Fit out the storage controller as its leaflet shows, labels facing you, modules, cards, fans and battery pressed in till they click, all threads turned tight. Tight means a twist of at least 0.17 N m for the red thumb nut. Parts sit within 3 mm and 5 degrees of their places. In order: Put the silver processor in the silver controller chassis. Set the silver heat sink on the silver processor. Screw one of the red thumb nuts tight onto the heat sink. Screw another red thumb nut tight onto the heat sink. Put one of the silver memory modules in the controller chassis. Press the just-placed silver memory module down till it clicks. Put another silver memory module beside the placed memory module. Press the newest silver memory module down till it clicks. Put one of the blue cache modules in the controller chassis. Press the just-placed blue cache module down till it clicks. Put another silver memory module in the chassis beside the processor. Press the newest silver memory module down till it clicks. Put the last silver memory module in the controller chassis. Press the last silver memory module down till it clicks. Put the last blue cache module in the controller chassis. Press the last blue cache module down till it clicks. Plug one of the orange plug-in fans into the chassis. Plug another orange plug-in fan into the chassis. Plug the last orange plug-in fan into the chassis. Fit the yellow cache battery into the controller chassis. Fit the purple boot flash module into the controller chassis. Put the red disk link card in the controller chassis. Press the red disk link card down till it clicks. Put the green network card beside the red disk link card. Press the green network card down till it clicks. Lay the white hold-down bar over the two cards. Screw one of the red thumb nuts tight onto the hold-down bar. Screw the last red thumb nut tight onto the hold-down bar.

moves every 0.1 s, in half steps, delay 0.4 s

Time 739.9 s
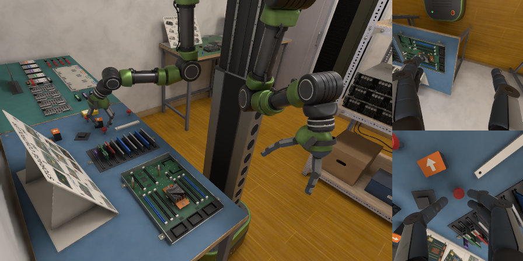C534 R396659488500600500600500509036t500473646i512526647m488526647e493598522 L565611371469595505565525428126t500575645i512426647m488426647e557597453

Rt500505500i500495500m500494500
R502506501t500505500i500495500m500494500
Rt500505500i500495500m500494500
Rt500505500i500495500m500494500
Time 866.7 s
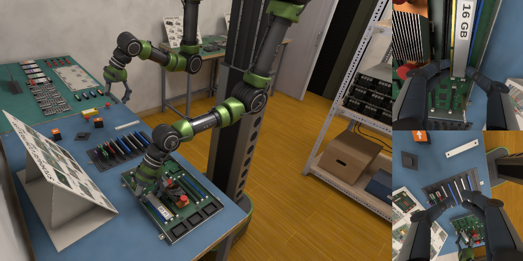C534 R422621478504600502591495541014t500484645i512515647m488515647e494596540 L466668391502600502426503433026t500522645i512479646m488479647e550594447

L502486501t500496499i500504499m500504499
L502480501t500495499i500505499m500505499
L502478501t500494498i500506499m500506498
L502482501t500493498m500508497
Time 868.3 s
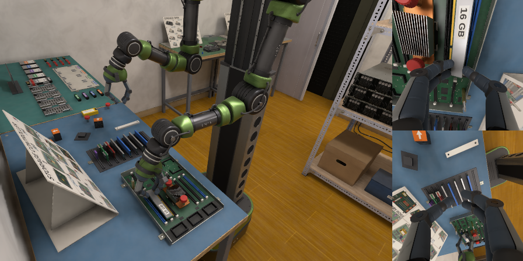C534 R422621478504600502591495541014t500484645i512515647m488515647e494596540 L466663392502600502426503433017t500517644i512485646m488480647e551594448

L477504528
L480504525
L487504518
L490502512t500497499i500502499m500505498
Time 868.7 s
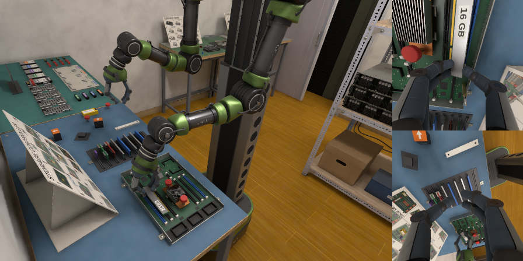C534 R422621478504600502591495541014t500484645i512515647m488515647e494596540 L462664396502600502426503433017t500517644i512485646m488480647e549594448

Lt500499500i500500501m500499500
Lt500502500i500498500m500498500
L502500501t500503500i500497500m500497500
Lt500505500i500496500m500495500
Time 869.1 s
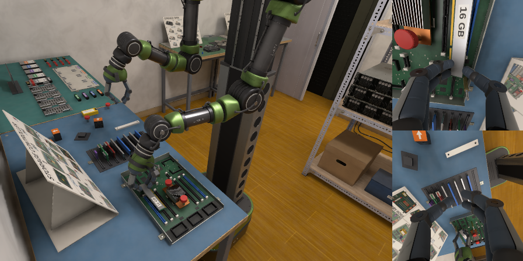C534 R422621478504600502591495541014t500484645i512515647m488515647e494596540 L458664399502600502426503433017t500517644i512485646m488481647e547594448

Lt500508501i500490501m500492500
Lt500507501m500494500
Lt500506501i500491501
Li500493500
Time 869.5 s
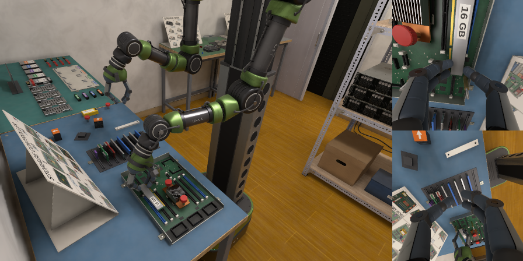C534 R422621478505600502591495541014t500484645i512515647m488515647e494596540 L458665400502600502426503433021t500519644i512483646m488479647e546593448

Lt500502500i500497500
hold
Lt500501500i500501500
hold
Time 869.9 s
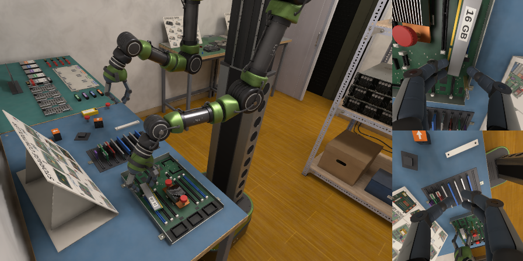C534 R422621478504600502591495541014t500484645i512515647m488515647e494596540 L458665400502600502426503433036t500527645i512474647m488472647e547594448

hold
L508500510504512505500
L512504515508522510500
L513508513508520510500
L509512508506512506500
L505512503
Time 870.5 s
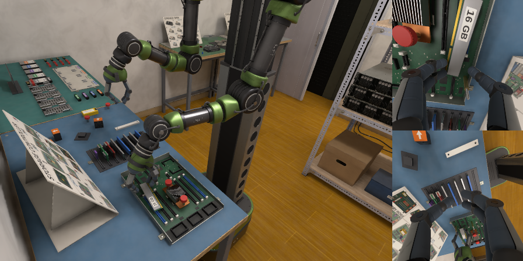C534 R422621478505600502591495541014t500484645i512515647m488515647e494596540 L458665400502600502425503433039t500528645i512472647m488472647e547594448

L502512501
hold
hold
hold
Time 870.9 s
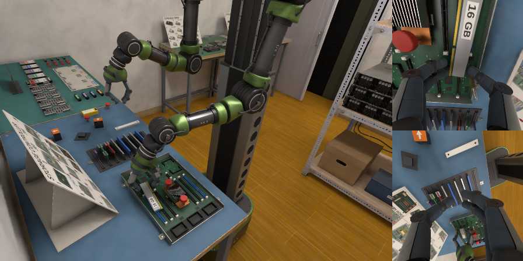C534 R422621478504600502591495541014t500484645i512515647m488515647e494596540 L459666402498600506419502441039t500528645i512473647m488472647e550594449

Lt500496500i500504500m500505500
Lt500495500i500505500m500506500
Li500505500
Lt500495500i500505500m500506500
Lt500495500i500505500m500506500
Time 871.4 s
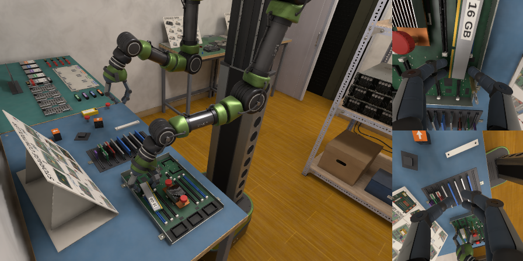C534 R422621478505600502591495541014t500484645i512515647m488515647e494596540 L459667402498600506419502441039t500528645i512473647m488472647e550594449

Lt500501500i500505500m500503499
Lt500502500i500505500m500500499
Li500505500
Li500505500
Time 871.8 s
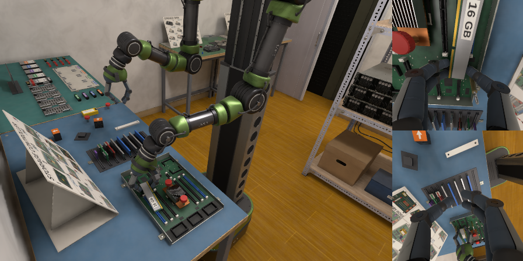C534 R422621478504600502591495541014t500484645i512515647m488515647e494596540 L459667402498600506419502441029t500524645i512478647m488478647e550594449

Li500505500
Li500505500
Li500505500
Li500505500
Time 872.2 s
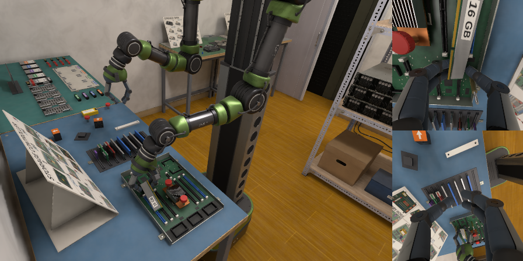C534 R422621478505600502591495541014t500484645i512515647m488515647e494596540 L459667402498600506419502441025t500524645i512483647m488480646e550594449

Li500506500
Li500506500
Lt500499500i500501499
Lt500495498i500503498m500503499
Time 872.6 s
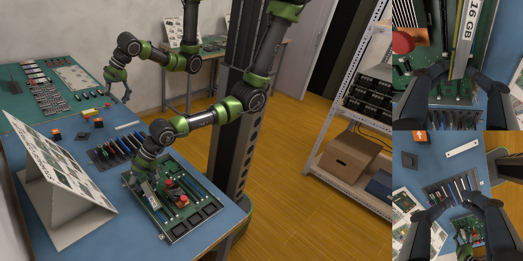C534 R422621478504600502591495541014t500484645i512515647m488515647e494596540 L459667402498600506419502441023t500524645i512488647m488479646e550594449

Lt500491497i500504497m500506498
Lt500491497i500505497m500507498
Li500504498m500505499
Li500504499
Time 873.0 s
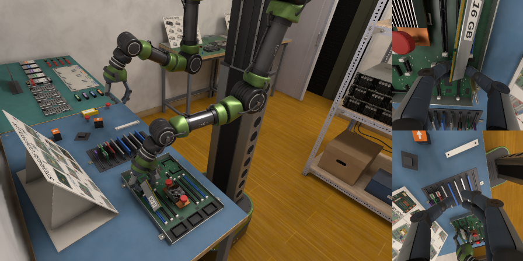C534 R422621478504600502591495541014t500484645i512515647m488515647e494596540 L459667402498600506419502441020t500524645i512493647m488479646e550594449

Lt500498500m500502500
Lt500498500i500504499
Li500504499m500502500
Lt500497500
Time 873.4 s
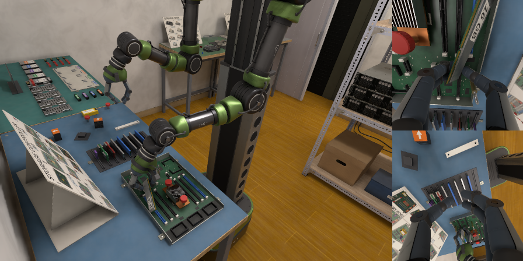C534 R422621478505600502591495541014t500484645i512515647m488515647e494596540 L459667402498600506419502441008t500516643i512496644m488485644e550594449

Li500505499
Lm500501500
Lt500499499i500503499
L503500502t500500499i500500499m500499500
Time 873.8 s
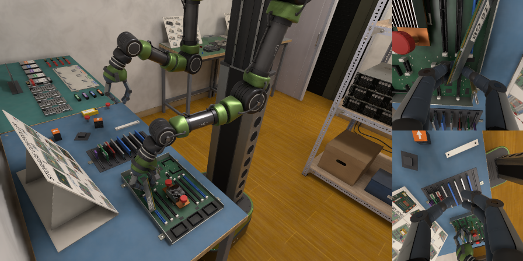C534 R422621478504600502591495541014t500484645i512515647m488515647e494596540 L459667402498600506419502441006t500515643i512497645m488487644e550594449

Lt500502500i500498500m500498500
Lm500499500
Li500499500
L502498501
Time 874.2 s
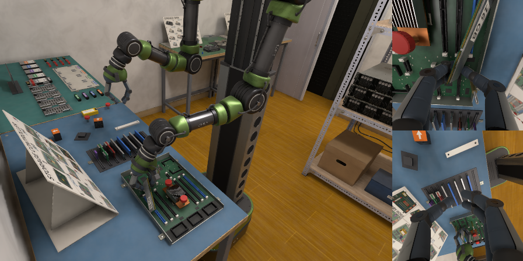C534 R422621478504600502591495541014t500484645i512515647m488515647e494596540 L459667402498600506419502441005t500515644i512497646m488488644e550594449

Lt500503500i500497500m500498500
hold
Lt500502500
Lt500499500
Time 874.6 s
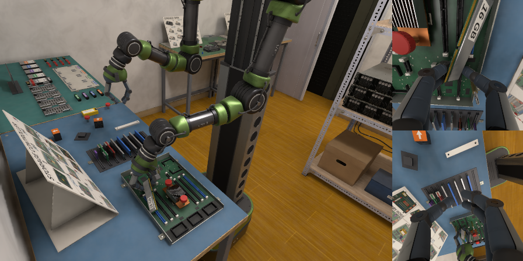C534 R422621478505600502591495541014t500484645i512515647m488515647e494596540 L459668402498600506419502441008t500517644i512495646m488487644e550594449

L503498502t500501501i500491500m500496501
Lt500502501i500487500m500494501
Lt500506502i500485501m500492502
L503498502i500489501m500493501
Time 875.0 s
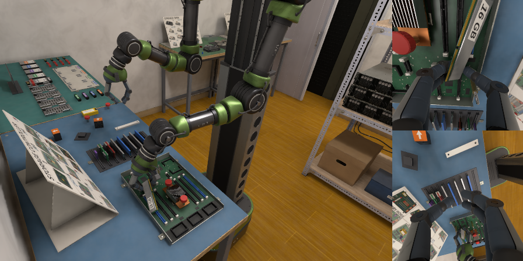C534 R422621478504600502591495541014t500484645i512515647m488515647e494596540 L459667402498600506419502441013t500519644i512493646m488486644e550594449

L504498505t500507501i500491501m500493501
hold
Lt500506500i500494500m500494500
L503498502
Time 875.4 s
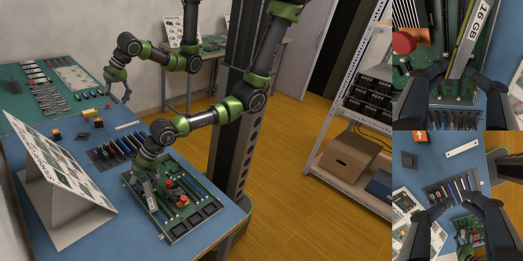C534 R422621478505600502591495541014t500484645i512515647m488515647e494596540 L460667402498600506419502441022t500521645i512482646m488481646e550594449

L505498503t500504500i500495500m500495500
Lt500503500
hold
hold
